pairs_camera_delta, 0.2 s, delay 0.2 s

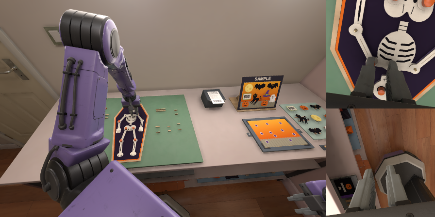R 451 322 402, -1 67 74, 6 74 -67, 22. L -177 26 743, 1 67 74, -100 6 -4, 22. Base. Head 35 48. Camera 1412, 0 -67 -74

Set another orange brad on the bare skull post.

R: position x=+0 y=-1 z=+0 | L: position x=-76 y=-32 z=-1 rotation rx=+0.0 ry=+17.4 rz=+19.7 grip=-1 | base forward=+0 left=+0 turn_left=+0.0
